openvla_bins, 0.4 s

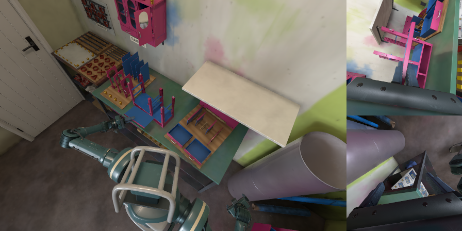R 399 546 1024, 21 17 96, -79 61 6, 110. L -300 24 1210, 92 -26 28, -7 60 79, 10. Base. Camera 1234, 3 -51 -86

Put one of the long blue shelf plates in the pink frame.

128 128 128 128 128 128 255 80 88 148 170 114 148 0 128 128 128
